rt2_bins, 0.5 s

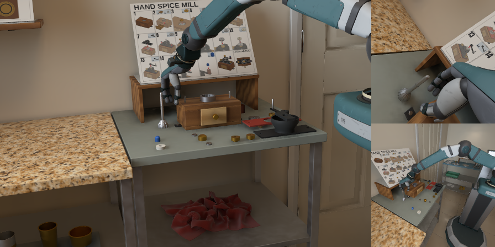R 361 -686 929, 0 0 -100, 38 -92 0, 28, tips 15 24 125, 21 68 126, 4 68 126. Base. Camera 668 751 1273, -23 -93 -28, -97 25 -5

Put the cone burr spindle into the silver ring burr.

0 135 124 117 128 128 128 186 128 128 128 128 129 128 128 128 128 128 128 128
